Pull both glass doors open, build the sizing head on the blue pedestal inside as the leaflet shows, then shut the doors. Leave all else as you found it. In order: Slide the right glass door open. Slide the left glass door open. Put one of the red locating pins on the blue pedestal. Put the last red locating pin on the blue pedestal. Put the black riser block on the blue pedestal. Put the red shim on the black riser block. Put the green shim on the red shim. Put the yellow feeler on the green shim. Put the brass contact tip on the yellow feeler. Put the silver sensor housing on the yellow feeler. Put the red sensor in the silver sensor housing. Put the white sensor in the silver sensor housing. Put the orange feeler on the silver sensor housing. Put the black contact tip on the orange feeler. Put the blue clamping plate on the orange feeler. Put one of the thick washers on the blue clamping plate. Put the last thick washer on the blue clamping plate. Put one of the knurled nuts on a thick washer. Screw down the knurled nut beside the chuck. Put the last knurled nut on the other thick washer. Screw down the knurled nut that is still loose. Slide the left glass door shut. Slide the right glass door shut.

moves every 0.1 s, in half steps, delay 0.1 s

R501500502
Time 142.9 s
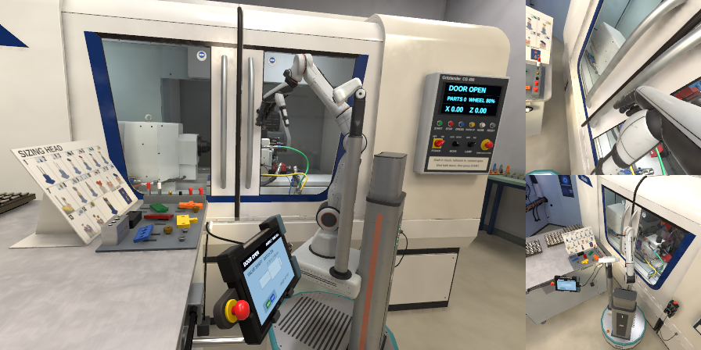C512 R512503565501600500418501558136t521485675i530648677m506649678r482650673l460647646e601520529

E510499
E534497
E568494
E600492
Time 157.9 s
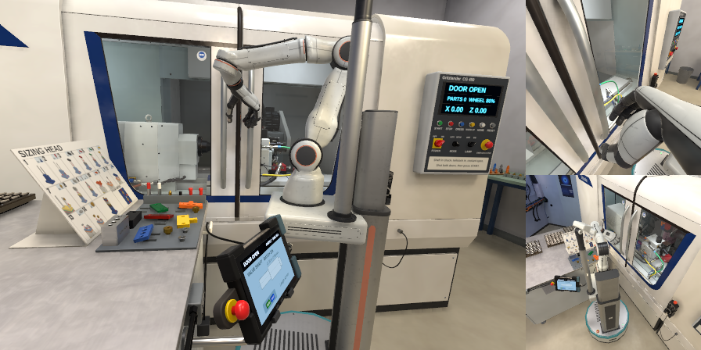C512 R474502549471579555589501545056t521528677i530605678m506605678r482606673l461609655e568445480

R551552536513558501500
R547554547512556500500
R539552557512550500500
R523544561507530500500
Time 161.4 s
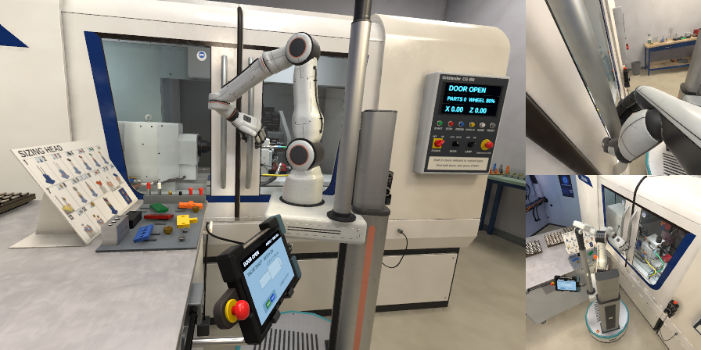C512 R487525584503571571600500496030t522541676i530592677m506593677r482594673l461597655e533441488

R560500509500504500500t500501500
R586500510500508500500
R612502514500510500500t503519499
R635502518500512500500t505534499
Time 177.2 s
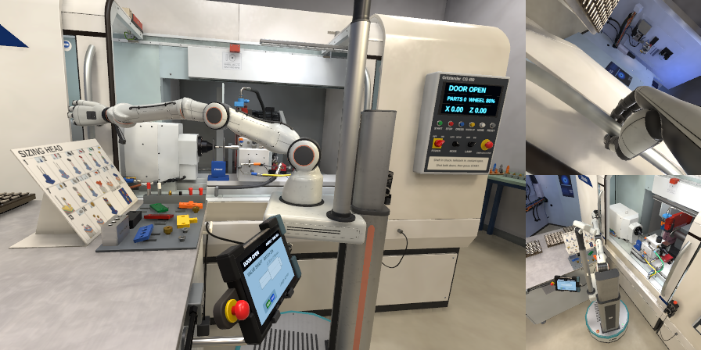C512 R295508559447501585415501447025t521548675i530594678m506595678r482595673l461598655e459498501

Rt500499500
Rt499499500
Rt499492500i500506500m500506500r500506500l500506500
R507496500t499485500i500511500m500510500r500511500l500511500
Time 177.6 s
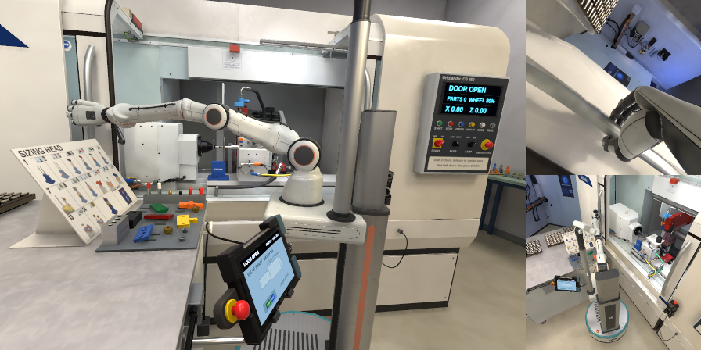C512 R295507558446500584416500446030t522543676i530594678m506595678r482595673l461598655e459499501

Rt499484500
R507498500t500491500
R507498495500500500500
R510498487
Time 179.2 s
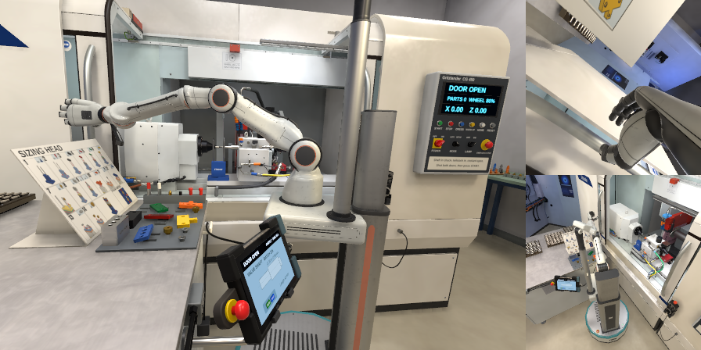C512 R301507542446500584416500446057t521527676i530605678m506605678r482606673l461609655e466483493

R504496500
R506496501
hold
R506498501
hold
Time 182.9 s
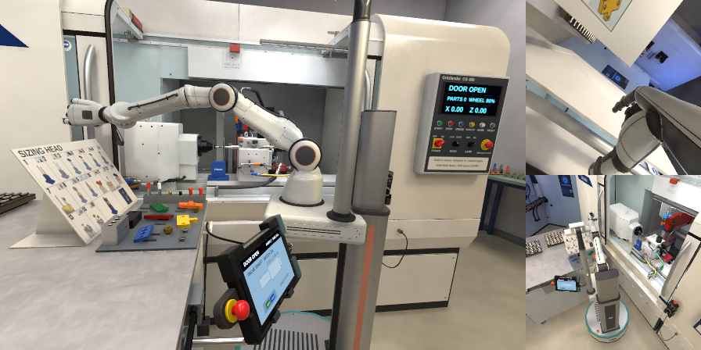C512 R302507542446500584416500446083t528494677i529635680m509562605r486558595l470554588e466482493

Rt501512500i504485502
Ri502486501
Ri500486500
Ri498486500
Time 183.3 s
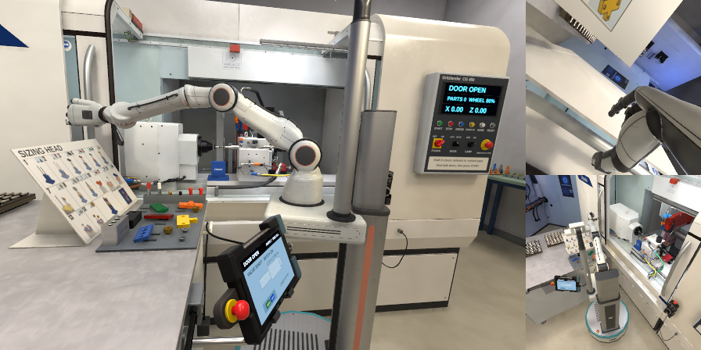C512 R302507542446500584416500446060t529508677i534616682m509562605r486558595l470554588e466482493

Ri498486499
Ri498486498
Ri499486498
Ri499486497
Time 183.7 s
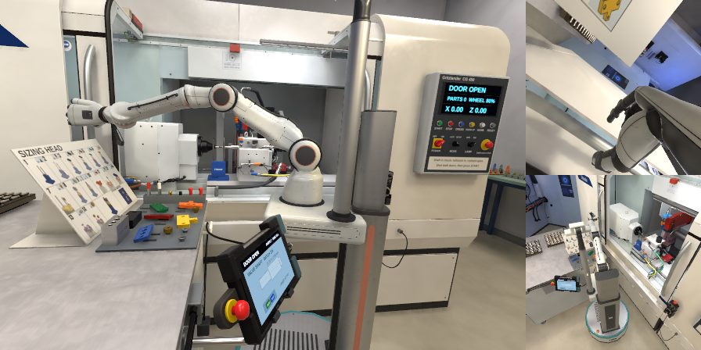C512 R302507542446500584416500446050t529508677i532597681m509562605r486558595l470554588e466482493

R514496507500502496500i499486497
R535494518501508490500i499487496
R562488533503516486500i499487496
R585486543503522480500i499487495
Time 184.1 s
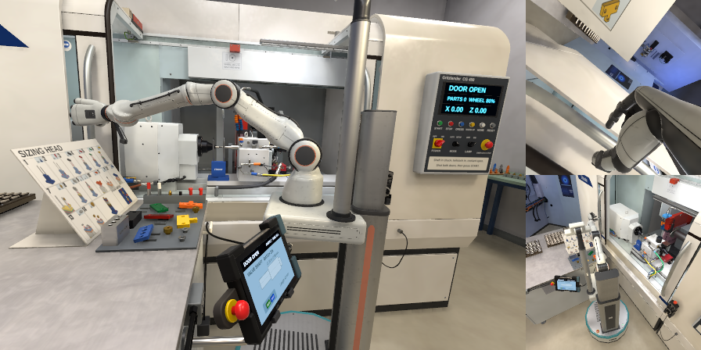C512 R307507544449502586414505449041t529508677i531579677m509562605r486558595l470554588e468479493

R601490550502524472500i499487495
R611496550500526468500i499491496
R617504546498526464500i499495497
R624512539496524460500i499498498
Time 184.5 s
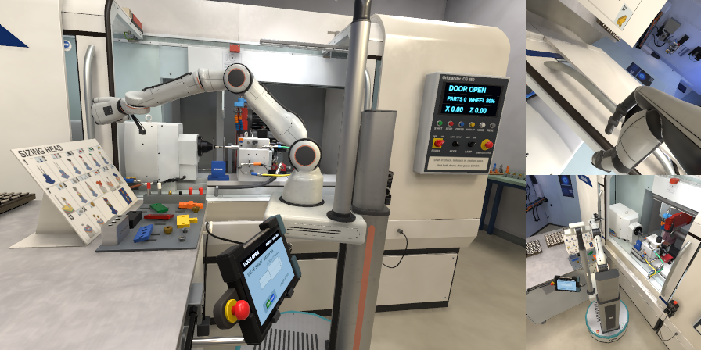C512 R329506555465508593410523464033t529508677i529564671m509562605r486558595l470554588e479466493

R628522531494520456500i500498498
R629536515489516453500i500498498
R624546499485512451500i500498498
R621552485481508451500i500498497
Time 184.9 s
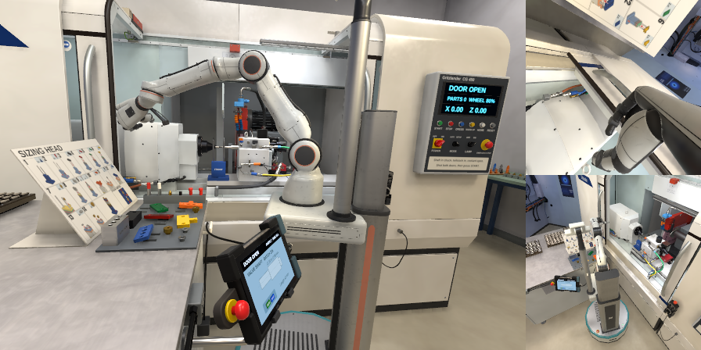C512 R356512560479520596418550472032t529508677i529561668m509562605r486558595l470554588e492455492

R619556475479502453500i500498497
R614558464475498455500i500498497
R608560454472496458500i499497497
R603560446470492458500i499497497
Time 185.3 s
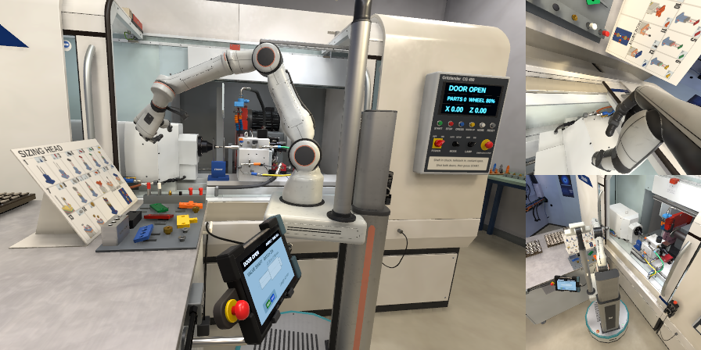C512 R382526554487539591440570462030t529508677i529558664m509562605r486558595l470554588e504449490

R601560438468490460500i500497497
R594554433466490464500i501498497
R592554425462490466500i500498497
R590552421460490466500
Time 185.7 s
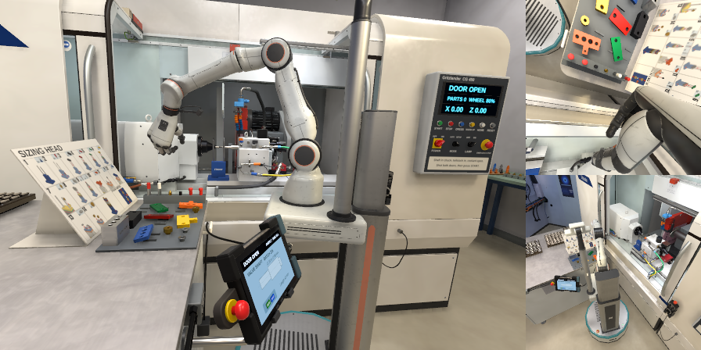C512 R403539539492561579464572441029t529508677i529555660m509562605r486558595l470554588e512445489

R588550419458490468500
R584546419458492470500
R582550421460496472500
R570558432469498478500
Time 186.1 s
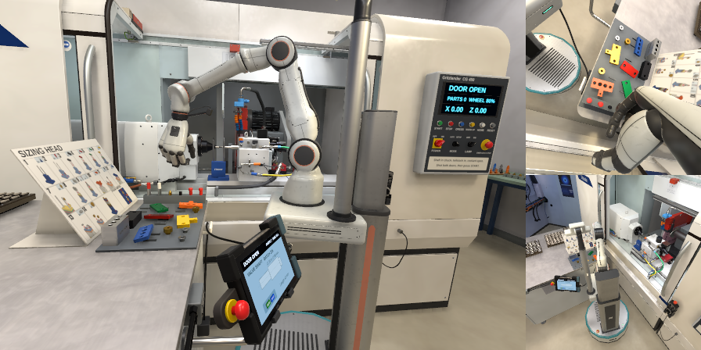C512 R419550523500579561483560422028t529508677i528554658m509562605r486558595l470554588e516444489

R561568444477500483500
R548564459487500491500
R535554474
R523538485496502498500
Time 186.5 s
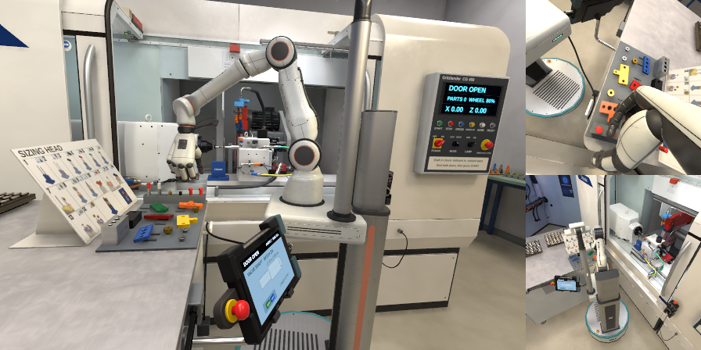C512 R434565509509587548491549413028t529508677i528554658m509562605r486558595l470554588e515444489

R516524491
R508510498
R502502500
hold
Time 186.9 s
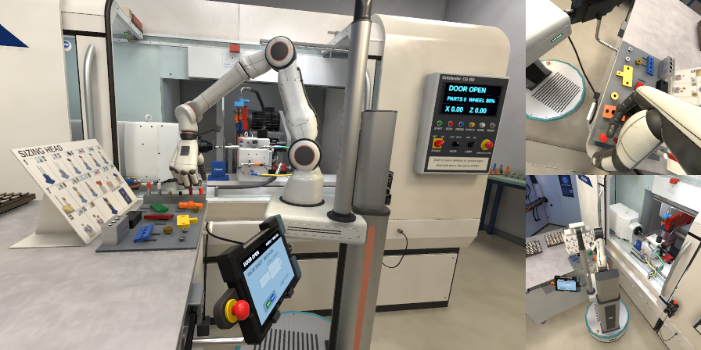C512 R436570507510588547490548413028t529508677i528554658m509562605r486558595l470554588e515444489

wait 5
R500500502
hold
R502500500
hold
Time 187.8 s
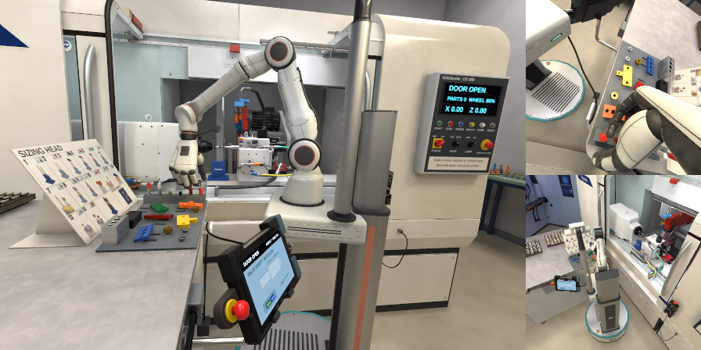C512 R436570507510588547490547412028t529508677i528554658m509562605r486558595l470554588e514445489

hold
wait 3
R500506500t500499500
R500516498
R498524496502500502500
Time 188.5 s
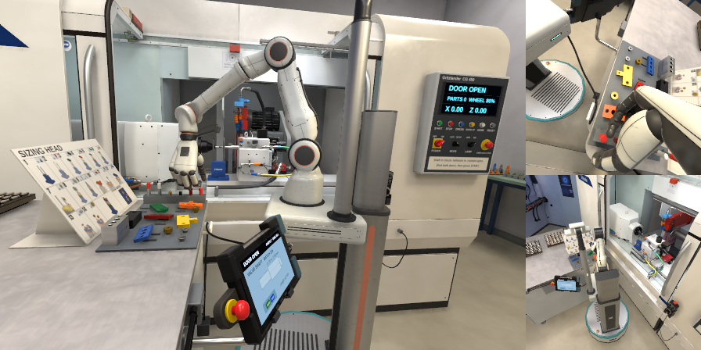C512 R436571507510588547490547412029t529508677i528554658m509562605r486558595l470554588e514445489

R498528496
R500524498
R500520500500498500500
R502514502
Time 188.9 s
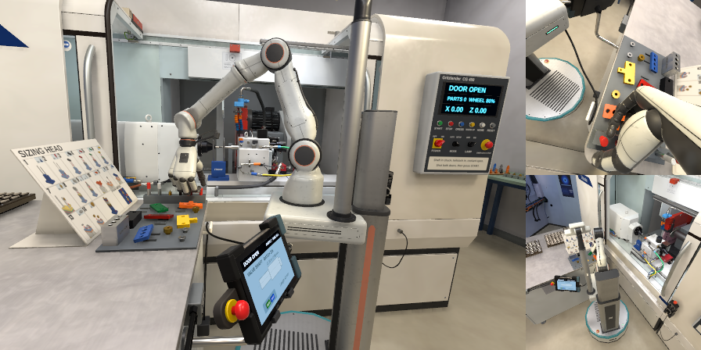C512 R435576507509587548490548413029t529508677i528554658m509562605r486558595l470554588e511446489

R502508504
R502502506
R502500506
hold
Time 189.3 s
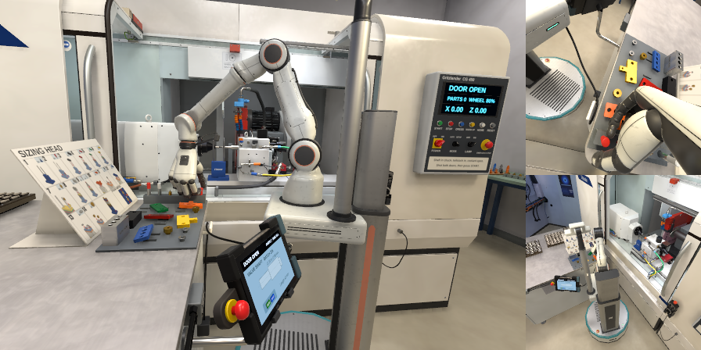C512 R435579507509587548491548413029t529508677i528554658m509562605r486558595l470554588e510446490

hold
hold
Rt498513500
Rt497512500
Rt497512500
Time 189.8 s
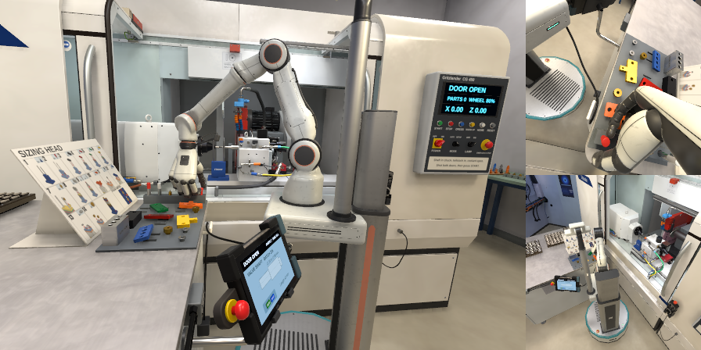C512 R435579508509587548491548413026t529510677i528554658m509562605r486558595l470554588e510446490

Rt499509500
Rt500509500
Rt502509500
Rt503509500
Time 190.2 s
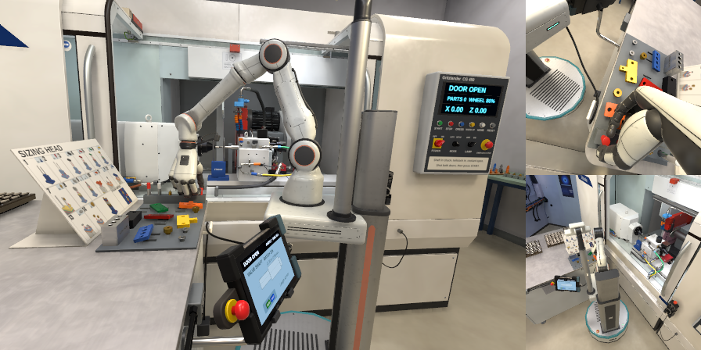C512 R435579508509587548491548413014t526523677i528555659m509562605r486558595l470554588e510446490

Rt503509500i500497499
Rt503509500
hold
Ri500496497
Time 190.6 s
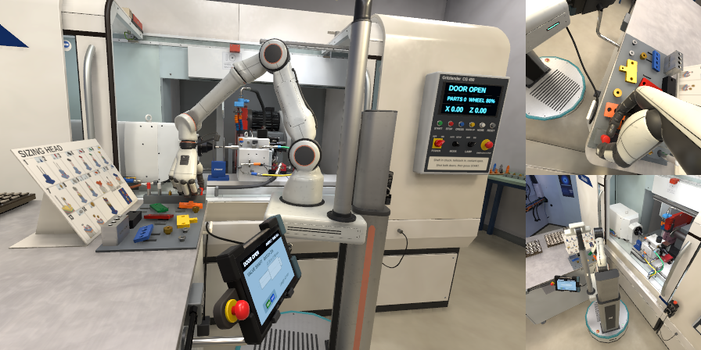C512 R435579507509587548491548413012t528525678i528555660m509562605r486558595l470554588e510446490

hold
hold
R502496502
R502490500
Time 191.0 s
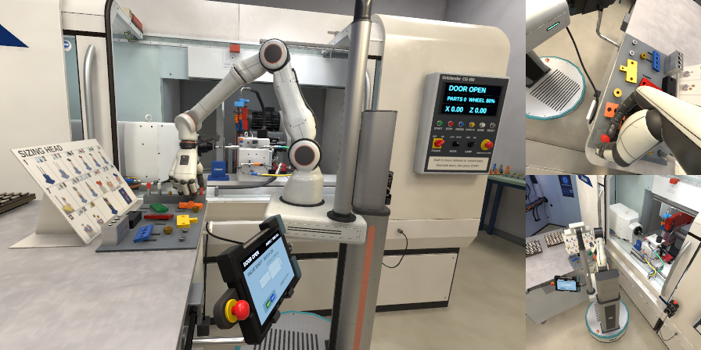C512 R435579508509587548491548413013t529525678i528555660m509562605r486558595l470554588e510446490

R502480500
R502472500
R502472502
R502474500
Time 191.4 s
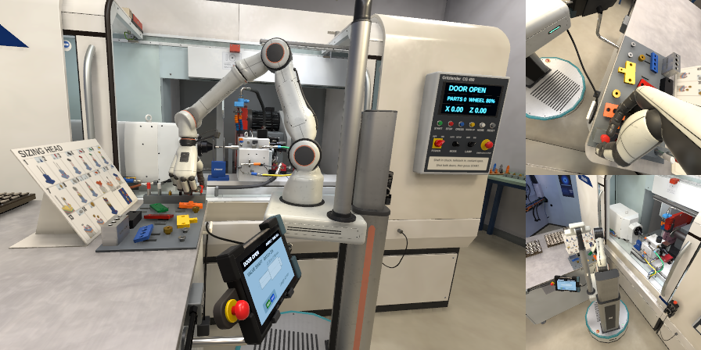C512 R435575507509587548491548413012t529525678i528556660m509562605r486558595l470554588e512445489

R500478500
R502484500
R502492502
hold
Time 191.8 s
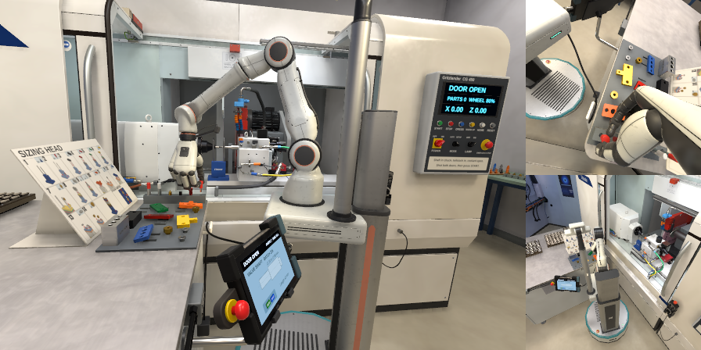C512 R435571507509588548491548413012t529525678i528556660m509562605r486558595l470554588e514445489

hold
hold
hold
R502486500
R502474500
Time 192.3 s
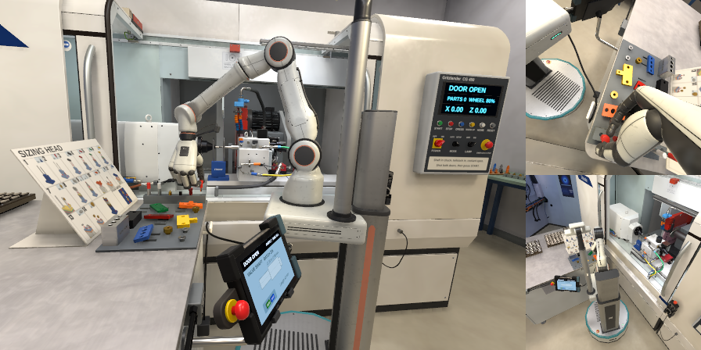C512 R435570508509587548491548413012t529525678i528556660m509562605r486558595l470554588e514445489

R502458500
R502450500
R502458500
R502474502
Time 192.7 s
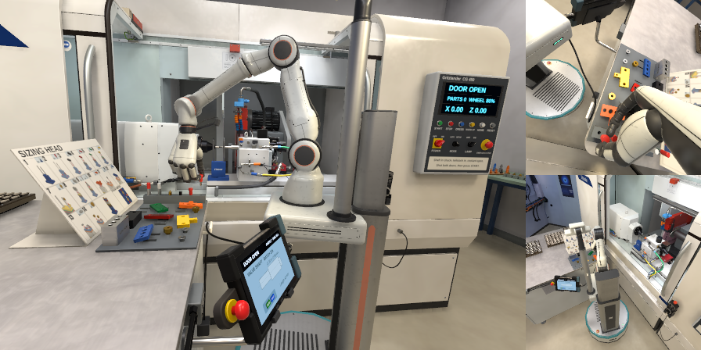C512 R435564507509588548491548413012t529525678i528556660m509562605r486558595l470554588e518443488

R502488502
hold
hold
B500500499
B504499491
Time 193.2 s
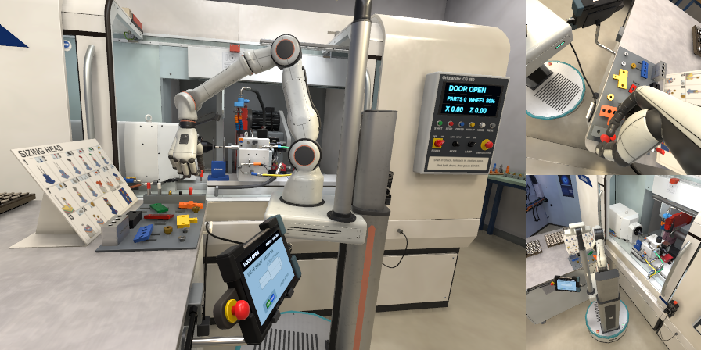C512 R435559508509588548491548413012t529525678i528556660m509562605r486558595l470554588e519443488

B511497477
B519495462
B525493448
B530491438
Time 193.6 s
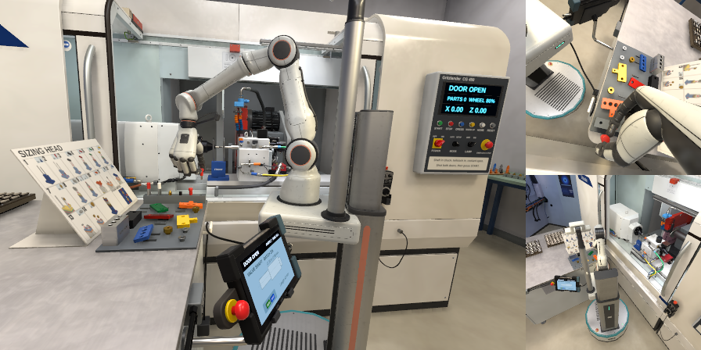C512 R433559517512587547485549414012t529525678i528556660m509562605r486558595l470554588e516443492

B532490433
R500500502 B533490432
B530491436
B527492443
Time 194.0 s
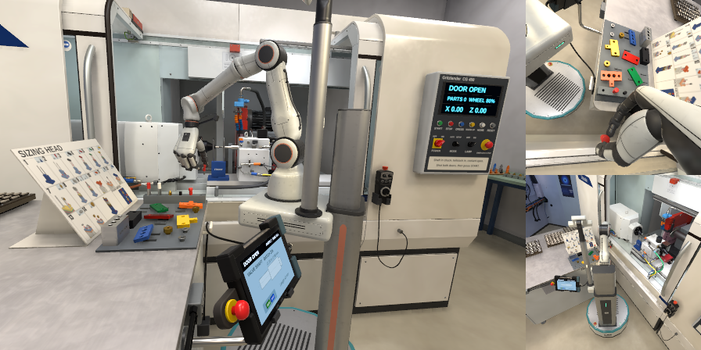C512 R430559547521587544469548418012t529525678i528556660m509562605r486558595l470554588e506443506

B521494455
B514496470
B506499485
hold
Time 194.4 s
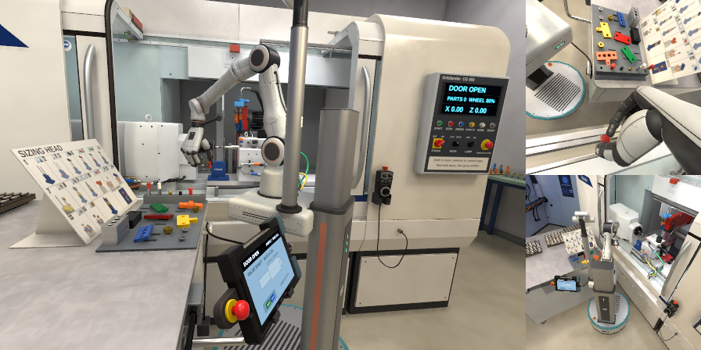C512 R431559568527588540458548423012t529525678i528556660m509562605r486558595l470554588e501443517

hold
hold
hold
R499502521501492497500
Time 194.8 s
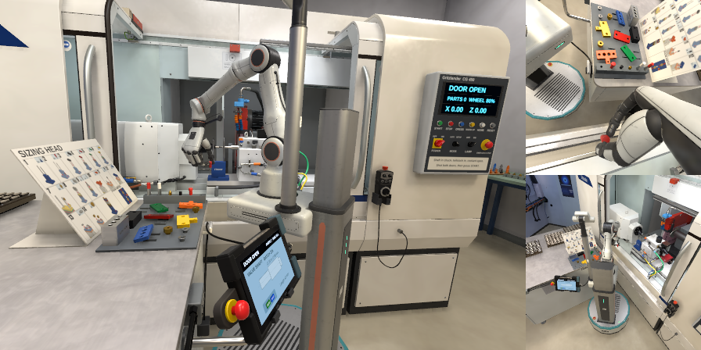C512 R431559568527587540457548424012t529525678i528556660m509562605r486558595l470554588e501443517

R495504545503482496500
R491506567504474494500
R489508581505470493500
R488510589507466492500
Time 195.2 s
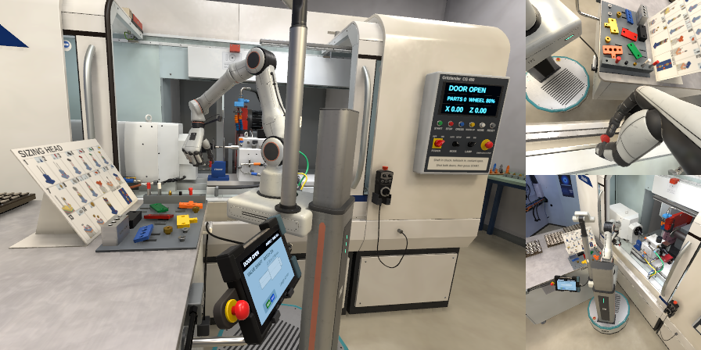C512 R430560577524586545468550420012t529525678i528556660m509562605r486558595l470554588e496445521

R488510597509462491500
R486510598509460491500
R487512600510460493500
R489514599513462494500
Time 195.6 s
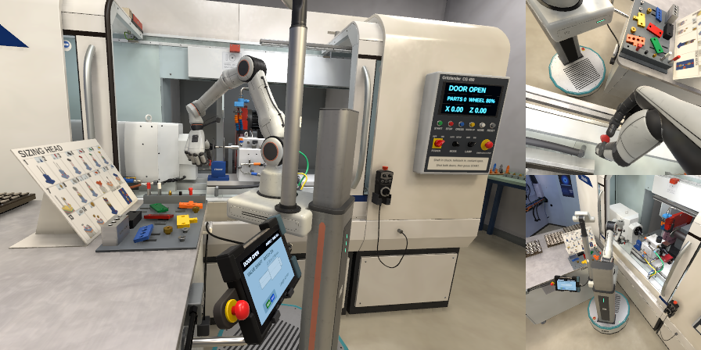C512 R426562598516583554494555417012t529525678i528556660m509562605r486558595l470554588e486451531

R489516595513466494500
R490524583510474497500
R493534575508480498500
R494540563506488499500
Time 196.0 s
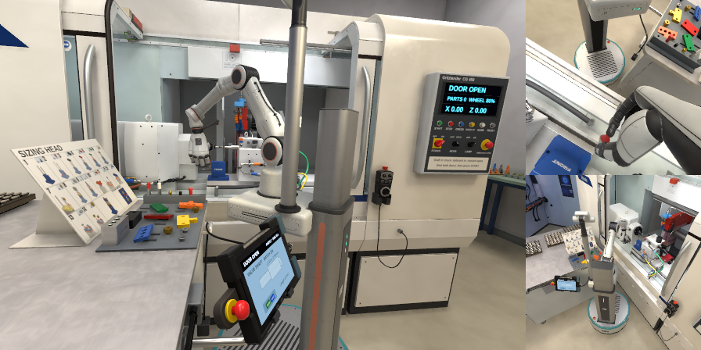C512 R423567619505579561516560421012t529525678i528556660m509562605r486558595l470554588e480458540

R493542553504494500500
R496540542503496501500
R498534532
R497524521
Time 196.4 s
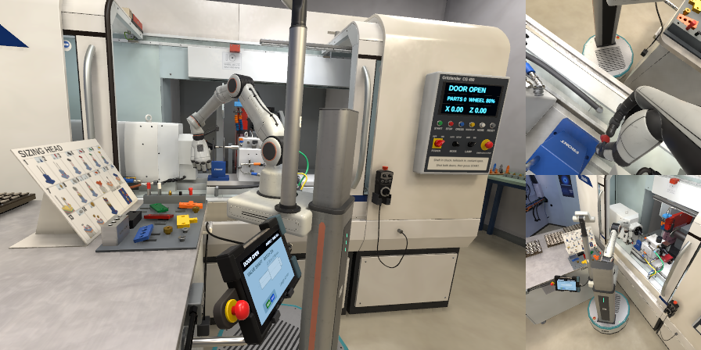C512 R421576631502578563522561424012t529525678i528556660m509562605r486558595l470554588e475465548

R497516513
R501508506
hold
hold
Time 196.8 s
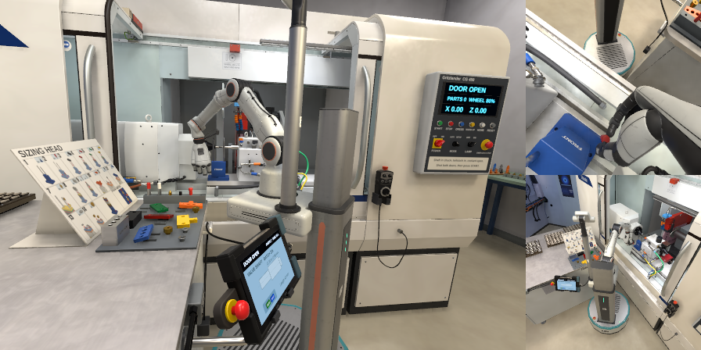C512 R420580635501578563522561424012t529525678i528556660m509562605r486558595l470554588e473469551

hold
hold
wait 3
R499500507500502500500
R495502516500504500500
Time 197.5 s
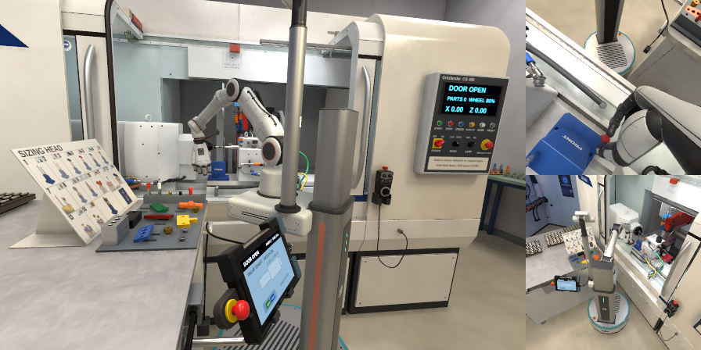C512 R420580635501578563522562424012t529525678i528556660m509562605r486558595l470554588e474468551

R491504527503504501500
R490506534503506501500
R489508537501508502500
R489508537501506502500
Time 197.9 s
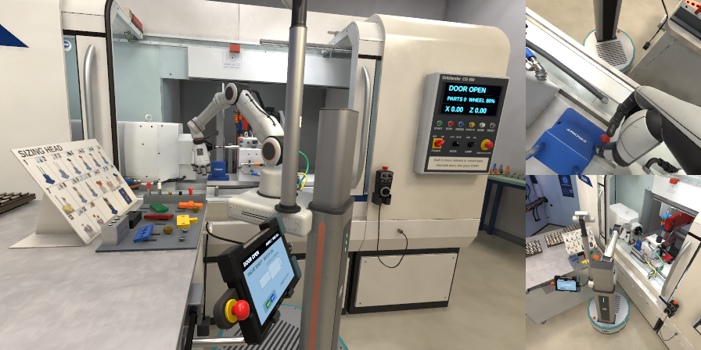C512 R419581640503577564519562424012t529525678i528556660m509562605r486558595l470554588e471473554

R491510531503504501500
R495510525503502501500
R497508517
R501506511
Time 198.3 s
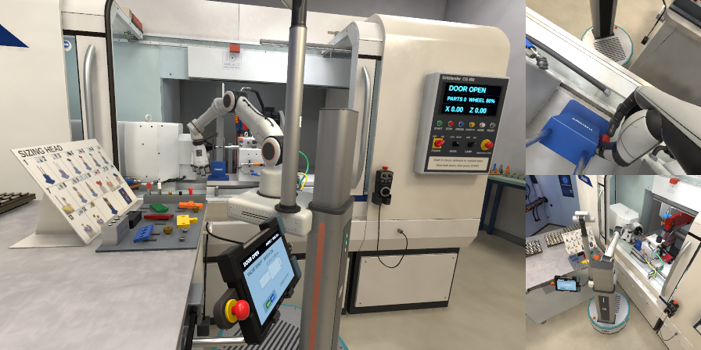C512 R416584647505577564516562423012t529525678i528556660m509562605r486558595l470554588e469480559

hold
hold
hold
hold
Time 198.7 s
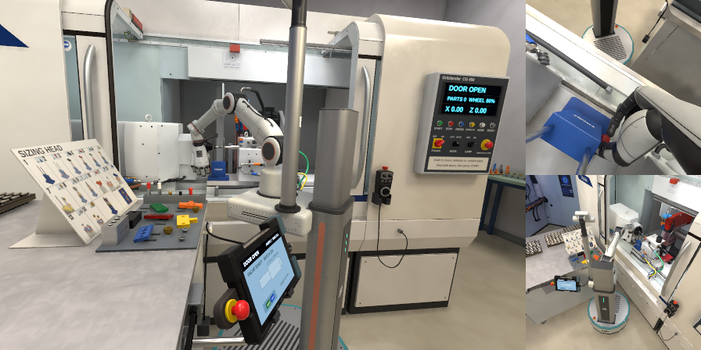C512 R416585649505577564516563424012t529525678i528556660m509562605r486558595l470554588e468482560

hold
R502500499
R502502499
R502504499
R501504497
